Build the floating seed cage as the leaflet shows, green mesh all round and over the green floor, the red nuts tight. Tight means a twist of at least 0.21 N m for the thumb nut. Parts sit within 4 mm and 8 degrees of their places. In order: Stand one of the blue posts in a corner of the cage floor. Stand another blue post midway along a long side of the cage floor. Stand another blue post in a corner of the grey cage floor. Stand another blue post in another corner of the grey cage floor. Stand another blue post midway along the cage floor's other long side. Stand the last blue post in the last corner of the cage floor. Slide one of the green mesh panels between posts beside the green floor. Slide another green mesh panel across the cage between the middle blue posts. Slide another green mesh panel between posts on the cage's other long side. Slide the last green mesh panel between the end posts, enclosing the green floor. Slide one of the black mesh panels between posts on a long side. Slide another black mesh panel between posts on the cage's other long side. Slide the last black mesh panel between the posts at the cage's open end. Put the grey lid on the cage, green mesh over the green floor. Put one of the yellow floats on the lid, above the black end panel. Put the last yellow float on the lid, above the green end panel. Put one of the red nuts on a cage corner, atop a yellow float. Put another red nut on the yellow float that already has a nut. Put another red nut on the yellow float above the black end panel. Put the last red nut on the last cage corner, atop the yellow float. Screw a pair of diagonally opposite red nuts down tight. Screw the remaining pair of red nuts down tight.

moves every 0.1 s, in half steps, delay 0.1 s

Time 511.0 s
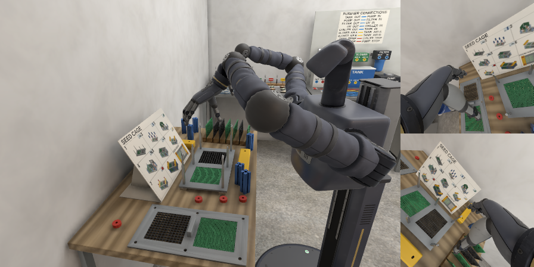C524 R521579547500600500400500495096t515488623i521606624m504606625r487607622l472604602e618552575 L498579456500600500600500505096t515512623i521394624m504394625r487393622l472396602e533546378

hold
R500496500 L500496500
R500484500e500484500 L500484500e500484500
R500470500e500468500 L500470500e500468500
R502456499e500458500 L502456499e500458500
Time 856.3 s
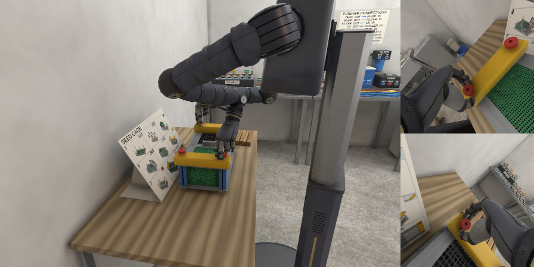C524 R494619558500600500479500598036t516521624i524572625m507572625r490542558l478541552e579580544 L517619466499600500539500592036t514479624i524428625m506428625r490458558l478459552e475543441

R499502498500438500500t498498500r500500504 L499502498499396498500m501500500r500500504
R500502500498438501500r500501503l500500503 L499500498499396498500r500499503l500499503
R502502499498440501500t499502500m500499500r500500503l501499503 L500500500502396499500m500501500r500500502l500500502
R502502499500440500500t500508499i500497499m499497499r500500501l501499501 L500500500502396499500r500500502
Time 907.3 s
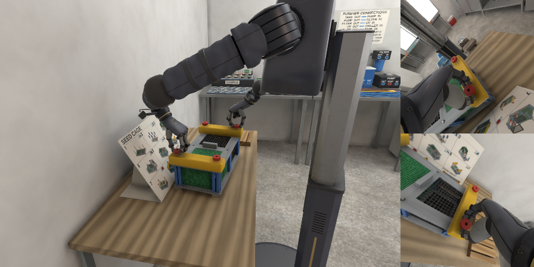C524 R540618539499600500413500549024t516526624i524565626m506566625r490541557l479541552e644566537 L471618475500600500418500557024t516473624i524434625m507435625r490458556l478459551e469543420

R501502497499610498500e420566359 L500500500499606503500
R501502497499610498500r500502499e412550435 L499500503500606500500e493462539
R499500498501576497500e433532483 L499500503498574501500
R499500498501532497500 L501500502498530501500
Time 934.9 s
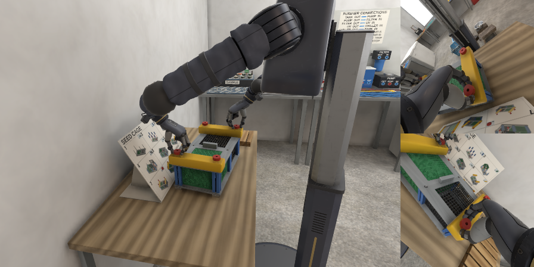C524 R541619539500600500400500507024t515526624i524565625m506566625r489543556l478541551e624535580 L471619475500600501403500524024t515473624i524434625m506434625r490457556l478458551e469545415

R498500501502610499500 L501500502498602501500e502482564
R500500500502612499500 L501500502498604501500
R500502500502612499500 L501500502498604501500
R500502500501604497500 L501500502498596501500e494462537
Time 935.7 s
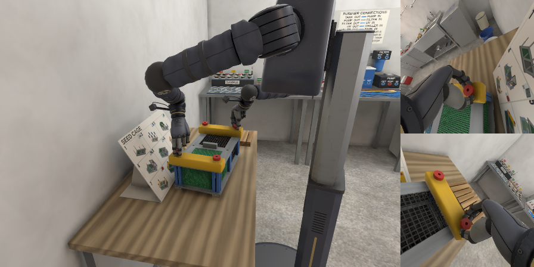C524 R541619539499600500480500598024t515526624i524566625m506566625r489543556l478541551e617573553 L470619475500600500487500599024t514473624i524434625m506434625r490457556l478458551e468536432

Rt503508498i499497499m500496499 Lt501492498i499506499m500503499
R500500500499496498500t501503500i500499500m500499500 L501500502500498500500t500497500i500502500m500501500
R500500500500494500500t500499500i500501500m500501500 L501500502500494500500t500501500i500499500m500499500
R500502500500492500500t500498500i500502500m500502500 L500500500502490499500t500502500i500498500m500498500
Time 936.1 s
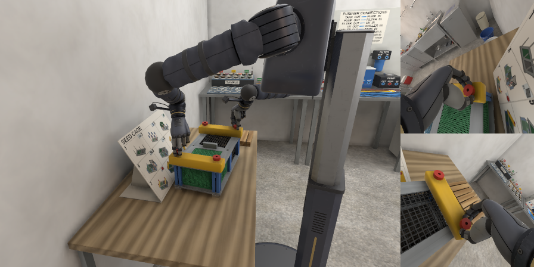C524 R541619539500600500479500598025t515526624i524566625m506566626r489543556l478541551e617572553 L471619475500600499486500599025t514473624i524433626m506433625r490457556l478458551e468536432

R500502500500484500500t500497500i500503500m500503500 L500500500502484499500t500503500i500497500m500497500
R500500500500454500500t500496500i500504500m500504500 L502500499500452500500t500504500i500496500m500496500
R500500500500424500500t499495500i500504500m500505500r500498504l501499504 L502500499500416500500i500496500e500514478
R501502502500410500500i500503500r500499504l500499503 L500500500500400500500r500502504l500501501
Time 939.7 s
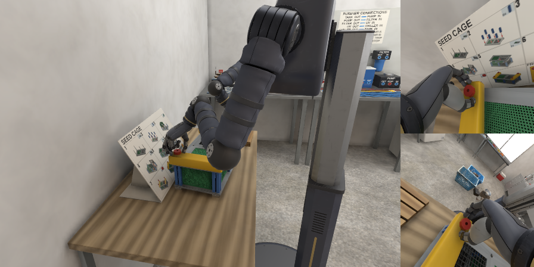C524 R540619539500600500598500478037t515521624i524573625m506573625r490540566l478539560e572538582 L471619475500600500599500514037t515479624i524427626m506427625r490460566l479461560e512583400

Rt500505500i500495500m500495500 Lt500496500i499506499m500504500
hold
Rt500505500i500495500m500495500 Lt500496500i500505500m500504500
Rt500505500i500495500m500495500 Lt500497500i500503500m500504500
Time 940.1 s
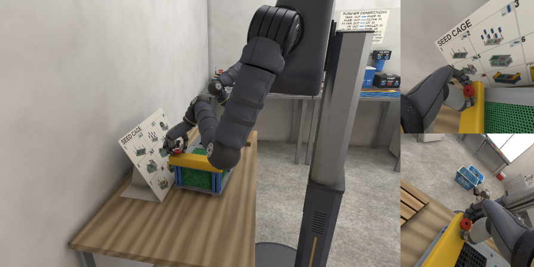C524 R540619539500600500598500478030t515524624i524569625m506569625r490540566l478539560e572538582 L471619475500600500599500514031t515477624i523432625m506430625r490460566l479461560e512583400

Ri500495500m500495500 Lt500497500i500504500m500504500
Rt500502500i500499500m500499500 Lt500501500i499500500m500504500
Rt501506498i499498499m500498499r500500499l501500499 Lt500499500i500501500m500501500
Rt501511497i499496498m500496498r500500497l501500497 Lt501494499i500503499m500502499r500500499l500500499
Rt501511497i499495499m500495498 Lt501491498i500504499r500500497l500500497
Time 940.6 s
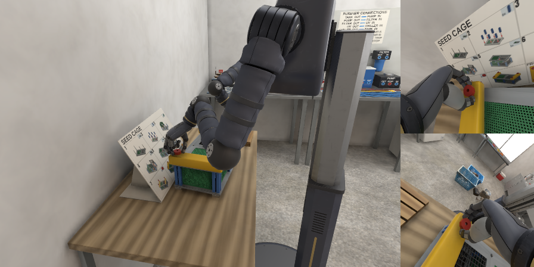C524 R541619539500600500598500478026t515526625i524567626m506567626r490540565l478539559e572538582 L471619475500600500599500514027t515476624i523433625m506434625r490460566l479461560e512583400

Rt501511498i499493499m500494498r500500497l501500497
Rr500500497 Li499504499m500503499r500500497l501500497
Rt501511497l501501498 Lm500504499r500500497
Ri499494498r500501497l500500498 Lr500500497l501499498
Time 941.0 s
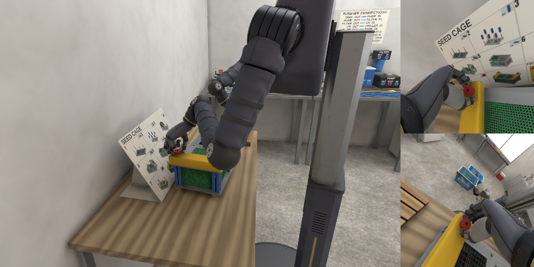C524 R541619539500600500598500478024t515527624i524566626m506566625r490540562l479539556e572538582 L471619475500600500599500514025t515474624i524434625m506434625r490460563l479461557e512583400

Lt501492499r500500497l500500498
R500500500500510500500r500501497l500500498 L500500500500514500500i500505499r500500497l500500498
R500500500500536500500 L500500500500548500500l500500498e472480449
R500500500500556500500 L500500500500576500500r500499498l500499498
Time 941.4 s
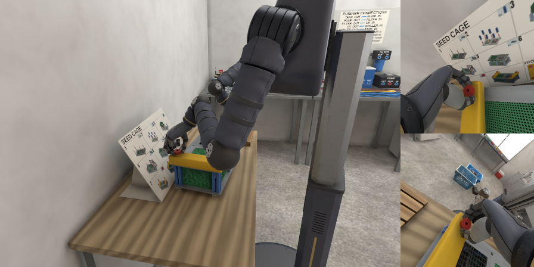C524 R540619539500600500596500472024t515527624i524566625m506566625r490541558l479540553e572538582 L471619475500600500600500505025t515474624i524434625m506434625r490460559l479460554e511583399

R499500498500564500500r500501499l500501499 L500500500500588500500t500491498
R500500500500564500500e542490512 L500500500500588500500t500490498m500504499r500499498l500499499e449444423
R500500500500564500500 L500500500500588500500t500489497i499506498m500505498r499499499l500499499
R500500500500554500500r500501499l500501499 L500500500502574499500
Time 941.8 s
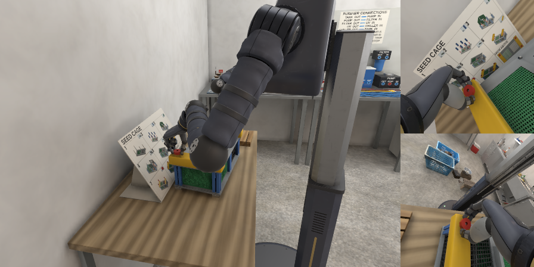C524 R540619539501600500572500431024t514527624i524566625m506566625r490542557l478541552e581537585 L471619475500600499582500443025t515474624i524434625m506434625r490459557l479459552e501573382

R500500500498530501500 L500500500502540499500r500499499
Lr500498499
hold
hold
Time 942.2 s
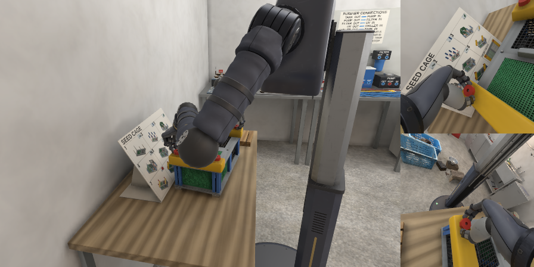C524 R540619539500600500557499418024t514527624i524566625m506566625r490542556l478542551e587536586 L471619475500600500565500424024t515474624i524435625m506435625r490457556l478458551e495566376

L500498500
hold
R499500498
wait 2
R501500497500540500500t503515496i499492498m500493497 L501498502500540500500t500486497i499507499m500506498
R501500497500578500500t504526491i498487496m499488495r499500501l501500501 L501498502500580500500t501474491i498513496m499511495r500501501l500500501
R502500499500588500500t505536485i497482494m499485493 L500498500502588499500t504465486i498517494m499516493
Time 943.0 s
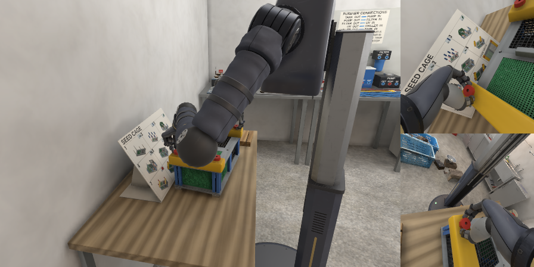C524 R540619539500600500547500412023t515527624i524566625m506565625r490542556l478542551e589536586 L471619475500600499555499417024t515474624i524435625m506435625r490457556l478458551e492563375

R502500499500584500500e564474505 L500498500502584499500t504465485l501500500e436430506
R501500497500582500500t507536485i497482494m500486494r500501499l500500499 L500498500500582500500t504464485i497518494r500499499l500500499
R499500498500578500500 L500498500500578500500i497518494
R499500498499574503500t510536485 L503498501502574499500t500465485
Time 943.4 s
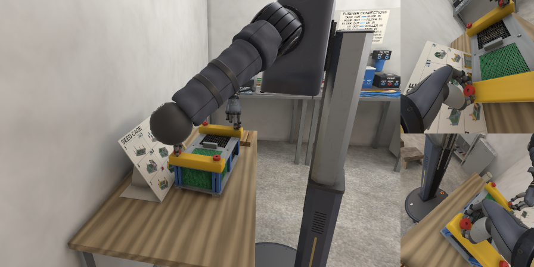C524 R540619539501600500485501401021t511528624i524564625m506564624r490543557l478542552e603531587 L471619475499600499494499400022t518473624i524435625m505437624r490458557l478458551e479549376

R499500498501570502500 L503498501502570499500
R500500500500564500500 L503498501500566500500
R500500500498556501500t514536484i497485494m499485493 L503498501499558498500t495466486i497520493
R497500499499534503500 L504498500499534498500
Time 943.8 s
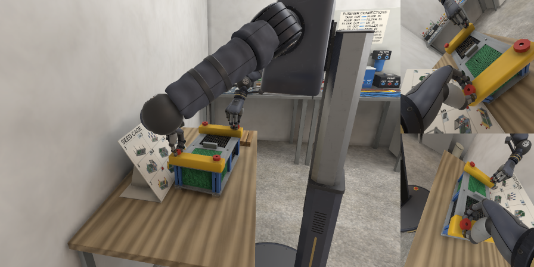C524 R541619539501600500438501421020t508528624i524563625m507564625r490543556l478542551e613527587 L470619475499600500446500416020t522472624i524434625m505438624r490457556l478458551e475547384

Rt517536485m499484493 L504498500500512500500t491467486
R498500501500504500500t518536485
Rt519536484 Lt490466485
hold
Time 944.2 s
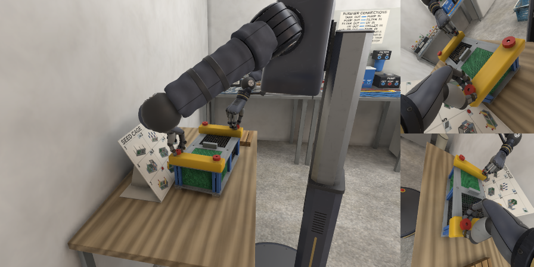C524 R541619539500600500427500431020t507528623i524562624m507565625r490543556l478542551e615526587 L470619475500600500434500425020t523471624i524435625m504438624r490457556l478458551e474548387

Rt520537484m498484493 Lt489466485
R497500499500506500500 L504498498500506500500
R499500498502522499500 L504498498500522500500t488466485
R499500498500538500500t520537483i497484494 L504498500500538500500
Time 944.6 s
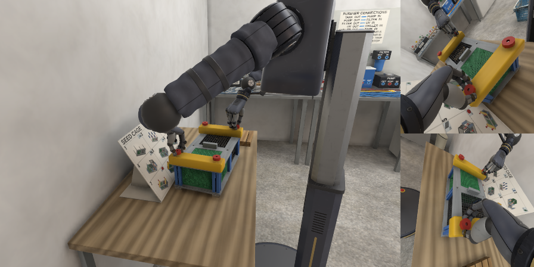C524 R541619539500600500426500432020t509528624i524563625m506564624r490543556l478542551e615526586 L470619475500600500433500425020t522471624i524435625m504438624r490457556l478458551e474548387

R499500498500544500500 L504498500500546500500t487467485
R499500498500546500500t522537483i496484494 L504498498498548501500
R499500498500546500500 L504498498498546501500t486467485e488492542
R500500500500548500500 L504498498500546500500
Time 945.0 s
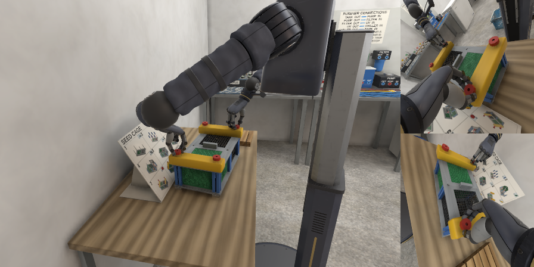C524 R540619539501600500410501456020t508528623i525562624m506564624r490543556l478542551e619527585 L470619475500600500415500448020t522471624i524435625m504438624r490457556l478458551e472548395

R500500500500548500500 L504500498500548500500
R499500498501544502500 L503500496500544500500
R499500498501528502500 L503500496499528503500
hold
